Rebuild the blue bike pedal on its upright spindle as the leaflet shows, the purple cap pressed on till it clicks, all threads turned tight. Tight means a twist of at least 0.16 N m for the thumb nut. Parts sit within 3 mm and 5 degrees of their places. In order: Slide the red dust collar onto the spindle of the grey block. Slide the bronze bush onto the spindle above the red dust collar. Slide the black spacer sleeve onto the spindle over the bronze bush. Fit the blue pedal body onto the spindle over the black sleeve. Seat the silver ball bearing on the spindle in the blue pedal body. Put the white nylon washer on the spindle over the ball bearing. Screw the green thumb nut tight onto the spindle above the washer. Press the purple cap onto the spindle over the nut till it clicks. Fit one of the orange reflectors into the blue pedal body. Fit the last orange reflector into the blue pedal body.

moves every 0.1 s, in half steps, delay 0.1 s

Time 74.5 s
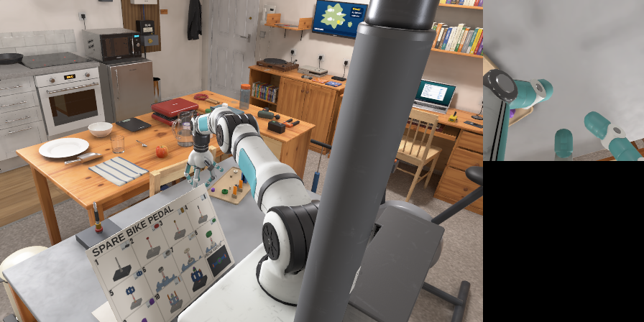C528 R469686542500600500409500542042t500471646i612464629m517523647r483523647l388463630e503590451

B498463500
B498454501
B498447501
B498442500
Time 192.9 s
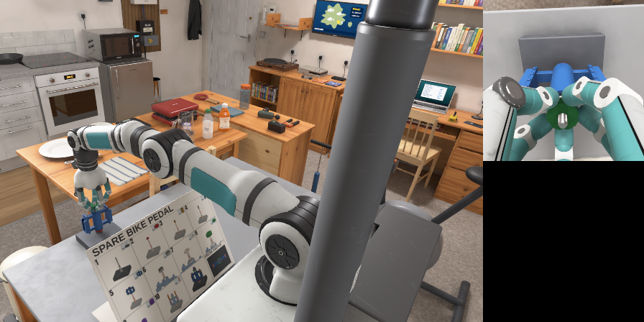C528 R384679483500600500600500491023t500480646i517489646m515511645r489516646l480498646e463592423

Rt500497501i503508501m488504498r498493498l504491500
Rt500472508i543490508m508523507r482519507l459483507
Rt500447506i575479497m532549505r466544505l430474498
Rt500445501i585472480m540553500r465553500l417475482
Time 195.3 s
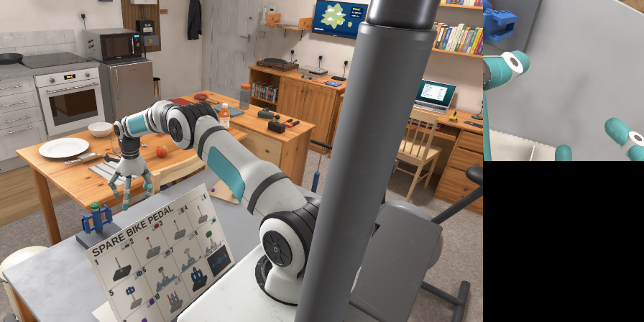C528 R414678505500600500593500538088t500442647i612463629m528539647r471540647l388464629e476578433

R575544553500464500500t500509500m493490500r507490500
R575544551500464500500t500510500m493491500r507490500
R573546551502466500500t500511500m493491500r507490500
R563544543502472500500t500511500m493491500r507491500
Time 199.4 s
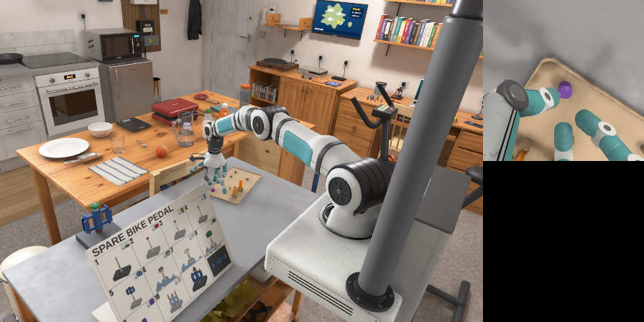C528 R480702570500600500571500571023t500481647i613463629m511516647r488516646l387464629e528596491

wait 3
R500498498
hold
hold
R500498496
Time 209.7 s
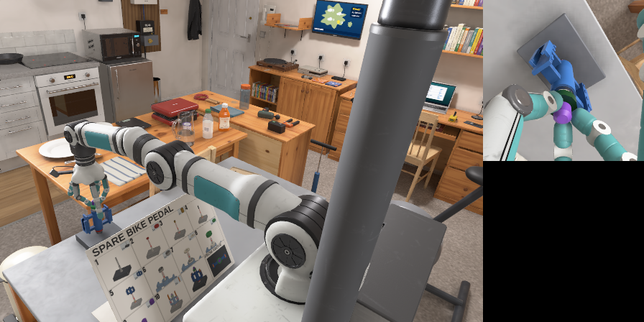C528 R383674484502600500562499579016t500485647i594470643m509513647r490514647l407470643e464600423

Rt500499500m501501500r499501500
Rt500496500m503503500r497503500
hold
R506498499t500497500i504498497m502503500l495499497
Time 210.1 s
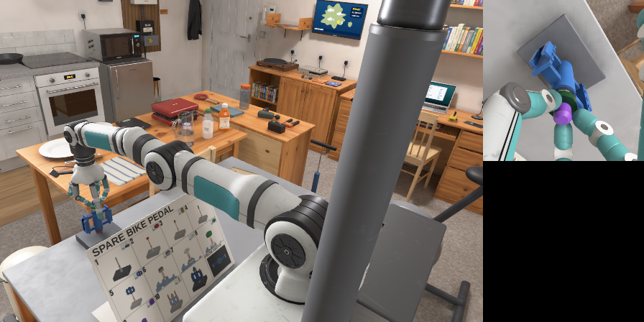C528 R383674483502600500562499579021t500482647i594470643m510514647r488516647l407470643e464600423

Ri512496492r500500499l488496493
R506490499t500499500i513496491l487496492
R506474497i512496491r501500500l488496491
R506470497i509497493
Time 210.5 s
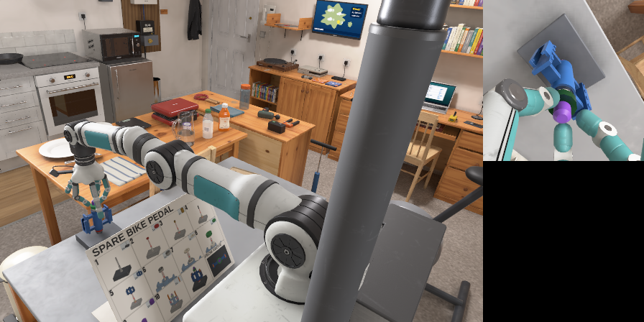C528 R383673484502600500562499579025t500480647i605466636m512517647r488516646l395466636e464599423

Ri506498495
R506496499l496499497
Ri501500499
Ri503499497l496499496
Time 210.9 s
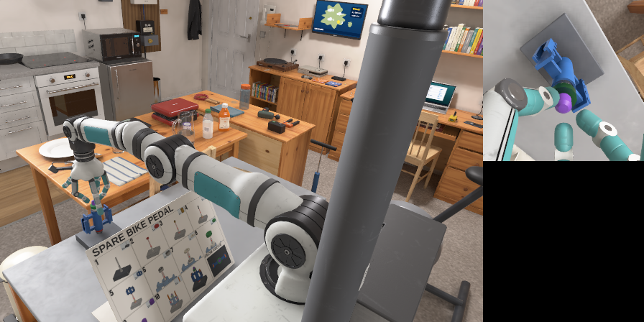C528 R383670483502600500562499579025t500480647i611464631m512517647r488517647l392465633e464596423

Rt500503500i503499497m498496500r502497500l497499497
Rt500505500m497495500r503495500
Rt500505500m496495500r503495500
Rt500505500m496495499r503495499
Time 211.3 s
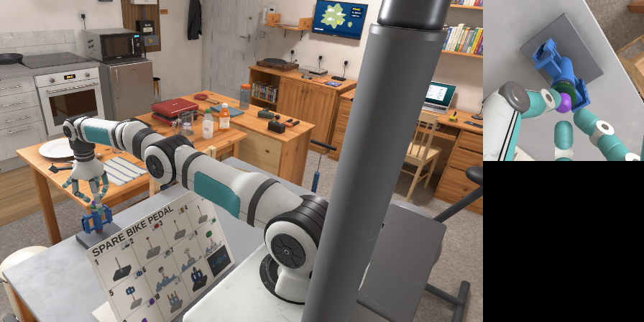C528 R383670483502600500562499579020t500482647i611464631m511514647r489515647l388464630e464596423

Rt500505500m496495499r504495499
Rt500505500i502499498m496495500r503496500
Rt500505500m497496500r503496500
Rt500505500m496494502r504496500
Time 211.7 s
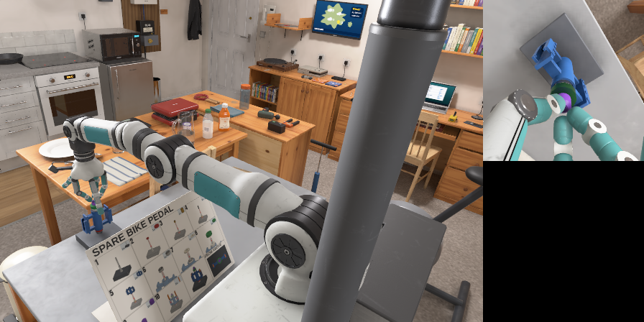C528 R383670483502600500562499579006t500489647i611464631m507508648r493509647l388464629e464596423

Rt500505500m495495501r505494501
Rt500501499m495495499r505495501
Rt500506497i499500501m492491496r506494495l502500502
R506500499500500502500t500506496i498501502l504501503
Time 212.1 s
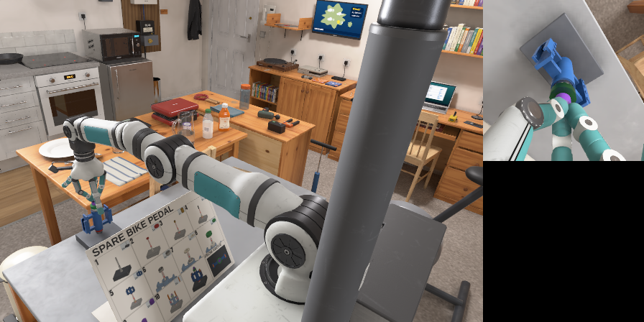C528 R383670483502600500562499579000t500493647i612463630m506505651r494506650l387464629e464596423

R508504499500500504500t500504498i497501503m493495497r504498495l505501504
R506508499i496501503l504501504
R506512499i496501503l505502504
R506518499l506502504
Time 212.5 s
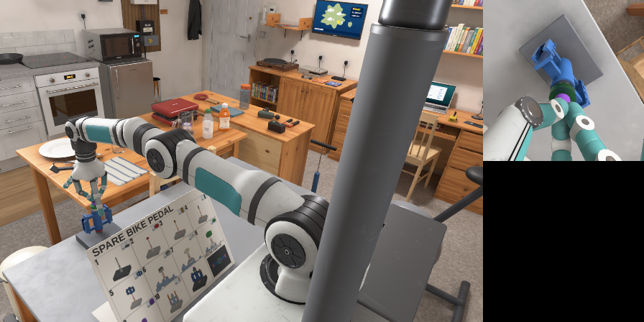C528 R383671484500600500562500579000t500493647i608465633m506504650r493505647l392465634e464592423

R504522498t500504498i495502503m494496497l503501503
R504528496t500507497i497501502m493494496r506496497
R504530496i499500501l499500499
Ri502499499l496499497
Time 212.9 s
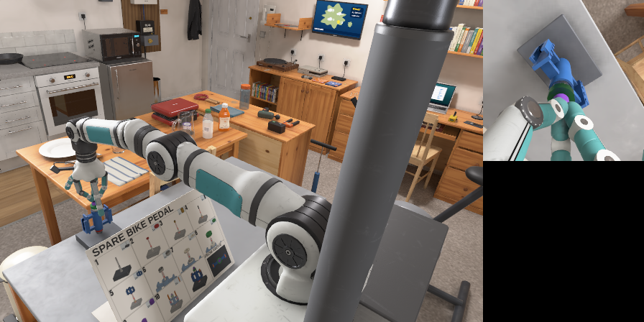C528 R383671484499600501562500579000t500493647i604466636m506503650r493505647l395466636e464594423

hold
Ri501500499l494498495
hold
hold
R504524496
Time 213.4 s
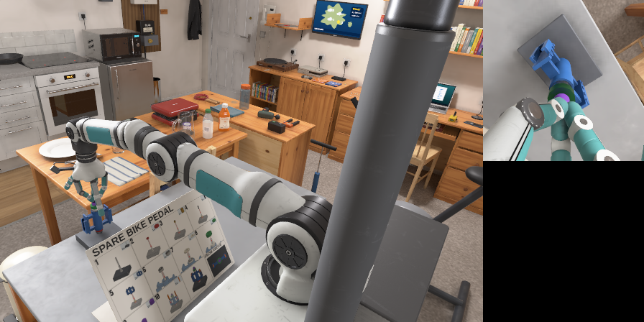C528 R383671484499600501562500579000t500493647i606465635m506503650r493505647l393465634e464594423

R504512496
R504500496
R504488496t500506496
R504482496
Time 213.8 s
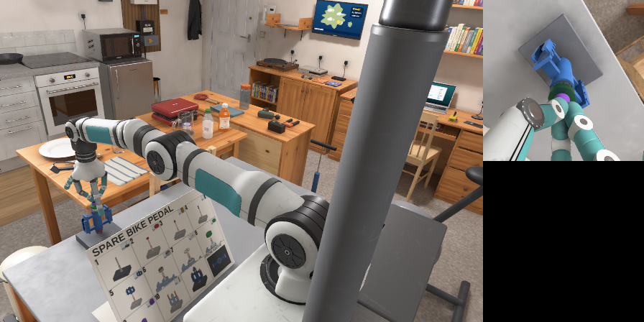C528 R383671484500600500562500579000t500493647i606466635m506503650r493505647l393465634e464593423

Rt500507496m492493496r507495496
R506492499t500508495i499500501m491493495r507494495
Rt500509495m491492494r508494495l499500499
Rt500510494i498501502m490491493r508493494
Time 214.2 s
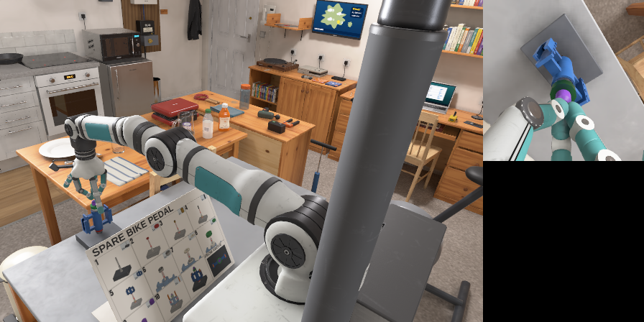C528 R383669484500600500562500579000t500494646i606465635m506504650r494505647l393465634e465591423

Rt500507496i499500501m491493495r507495495l498499498
Rt500498498i503499498m497500497r502501497l496498497
Rt500488500i507498494m504509497r495510500
Rt500485501i507498494m505512497r494512501l496499497
Rt500488501m507513500r495510501l496499496
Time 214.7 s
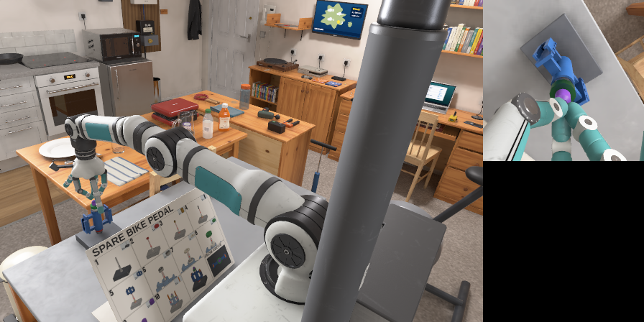C528 R384669484500600500562500579002t500491645i609465633m506504649r493507646l392465633e465591423

Rt500495501i504499496m505508500l497499497
Rt500499500i502499498l497499497
Rm501501499l497499498
R504502498l496499496
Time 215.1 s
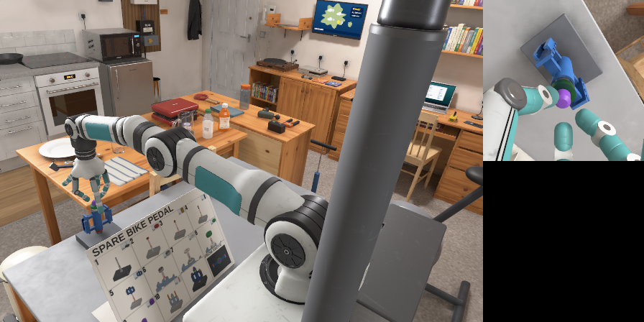C528 R384669484500600500562500579025t500479647i612464630m512516647r488517647l390464632e465591423

R504508498i501500499l498499498
R504514498
R504518498
R506518499
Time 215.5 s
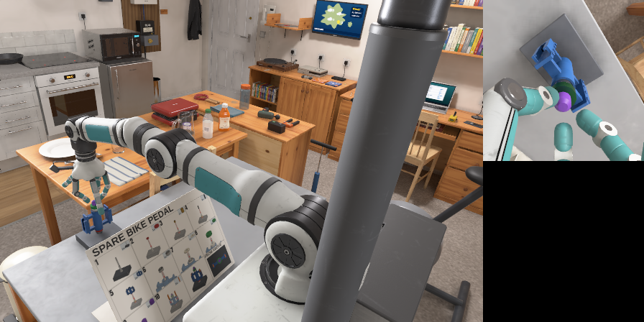C528 R383671484500600500562500579025t500479647i612464630m512516647r488517647l386463628e464592423

R506514499
R504508498
hold
hold
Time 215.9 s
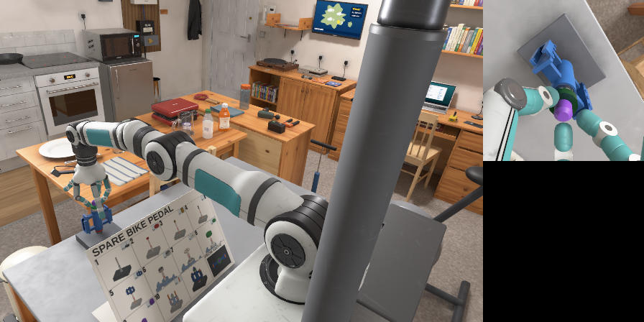C528 R384674483500600500562500579025t500479647i611464631m512516647r488517647l387463629e464594423

hold
Rt500502500m499498500r502498500
Rt500505500m497496500r504495500
Rt500505500
Rt500505500m496495500r504495499
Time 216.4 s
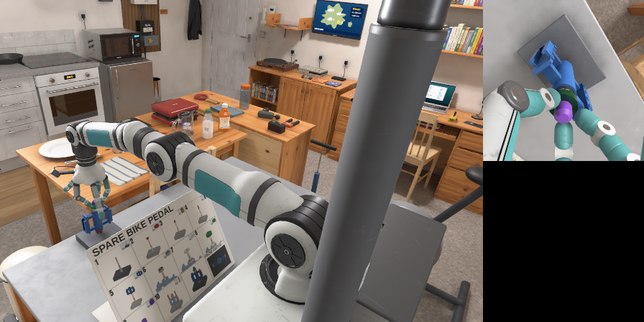C528 R383675483500600500562500579019t500483647i611464631m511514647r490514647l387463629e464594423

Rt500505500m496495500r504494499
Rt500501500m496495500r501499499
Rt500503498i501500499m498498498r502497498l501501501
Ri499500501l503501502
